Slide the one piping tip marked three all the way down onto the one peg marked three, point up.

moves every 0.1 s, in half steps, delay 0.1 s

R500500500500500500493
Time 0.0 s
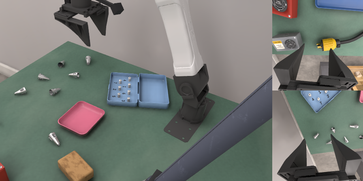C539 R476604432502600498444500417075 L394605309502600499444500417075

R496502485
R490504462502502504489
R484508433504506508500
R476512405508508513493
R473514386512512518500
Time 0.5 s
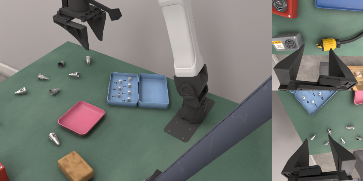C539 R474605423498600500442499419055 L394605309502600499444500417075

R473514374514514522493
R474516370514518525500
R474520367516518526493
R474522367517520524500
R476524371519520525494
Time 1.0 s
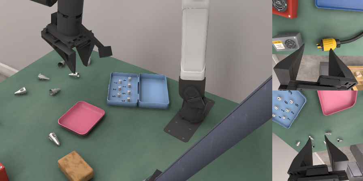C539 R467609395481598512433496426041 L394605309502600499444500417075

R477526372520518524500
R479532373520518521493
R478534375519516518500
R474534377516514516500
R476538391512510511500
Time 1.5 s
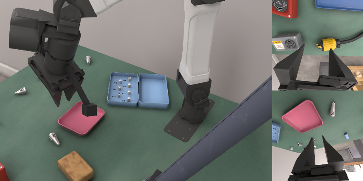C539 R462616367469591528425495435028 L394605309502600499444500417075

R477540408
R485538438
R494530467502500501500
R498520489
R498510499502500501500
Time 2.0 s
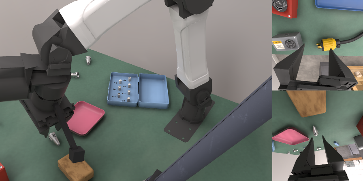C539 R459622355468589531423494436028 L394605309502600499444500417075

hold
R502506501
hold
R506512499500502500500
R513518499497502500500
R516528499497504500500
R514532500496504499497
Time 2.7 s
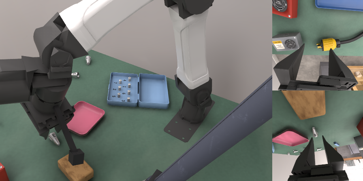C539 R460625355468589531423494437028 L394605309502600499444500417075

R508528499
R505524496497500500497
R501518498
hold
R504510498500500500497
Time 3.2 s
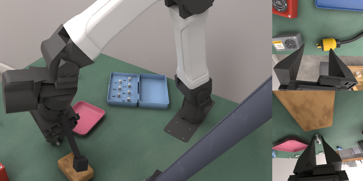C539 R461629355468590530422493438022 L394605309502600499444500417075

hold
R501510498498500499497
hold
R501510496498500499497
hold
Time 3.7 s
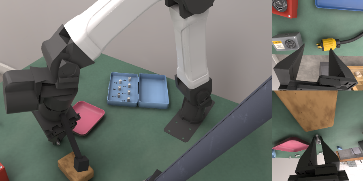C539 R462629356468590531422493438014 L394605309502600499444500417075

R502508494498500499497
hold
R500510497
R500510497498500499496
R501510496498500499509
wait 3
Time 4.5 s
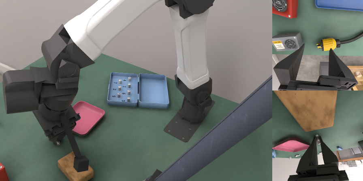C539 R462629355468590530422493438013 L394605309502600499444500417075

hold
R508484506497498498500
R519458515492494494500
R544436535481486482500
R567430554469478471500
R583438566460470460500
R591450569454466451500
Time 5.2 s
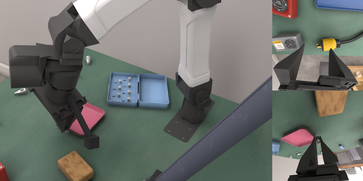C539 R469619362477596517427495432013 L394605309502600499444500417075

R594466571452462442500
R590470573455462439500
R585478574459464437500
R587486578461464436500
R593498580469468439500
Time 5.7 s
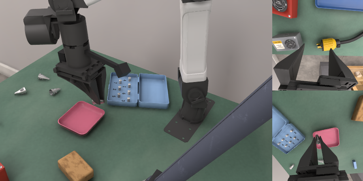C539 R489613378522597485447499415013 L394605309502600499444500417075

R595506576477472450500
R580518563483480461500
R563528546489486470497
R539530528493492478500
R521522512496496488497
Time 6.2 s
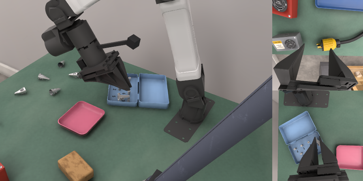C539 R506617392554582479463501407008 L394605309502600499444500417075

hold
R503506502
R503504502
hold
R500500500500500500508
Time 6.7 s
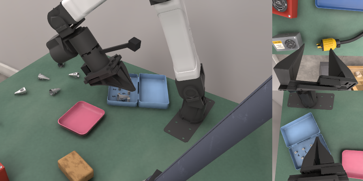C539 R507619393556580479463501407001 L394605309502600499444500417075

R494500501503508507500
R488500506507522517509
R484500509513536531500
R481500509519548540508
R481500509523554543500
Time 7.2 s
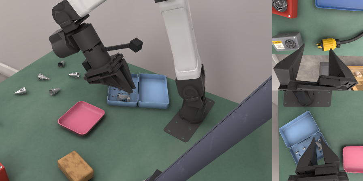C539 R505619394544587476451501413024 L394605309502600499444500417075

R481500509528558544509
R483500510533560543500
R486500510539560539508
R485502507541560536500
R487504508543560530500
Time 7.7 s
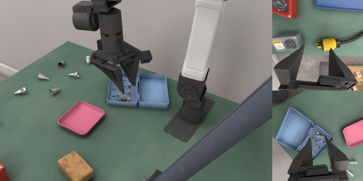C539 R502618396505599488419498441041 L394605309502600499444500417075

R487506505537552524500
R489508505530542516500
R492512504520526509500
R496516502
R500514500
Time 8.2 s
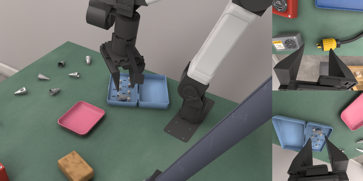C539 R499620397491599512405495469041 L394605309502600499444500417075

R501508498502502501500
hold
hold
R501514498
R503528500501500498500
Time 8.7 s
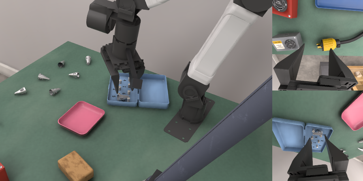C539 R499622397491599513405495470041 L394605309502600499444500417075

R503536500
R503536500
R501530498
R502524501
R502516501
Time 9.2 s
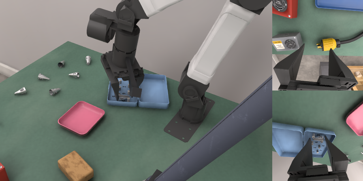C539 R499628397491599513405496470041 L394605309502600499444500417075

hold
R502506501
R502506501501500498497
hold
hold
R502506501501500498497
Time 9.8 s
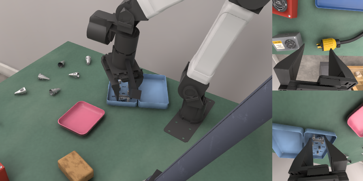C539 R499629397491599513405496470038 L394605309502600499444500417075

hold
R500506500500500500497
hold
R501506498501500498497
hold
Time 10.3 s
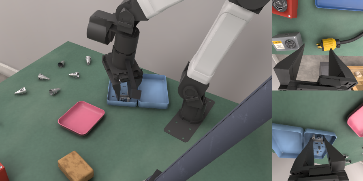C539 R499629397491599513405496470032 L394605309502600499444500417075

hold
R502506501498500499496
R502506501498500499509
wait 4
R501488498500500500500
R498470499502502501500
R479456505500506500500
R452454513500514500500
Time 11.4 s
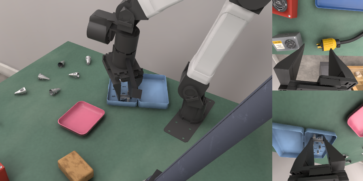C539 R500626397492599513405497470032 L394605309502600499444500417075

R420464524500532500500
R402482532501550498500
R395508534501558498500
R403530534501556498500
R431546522500540497509
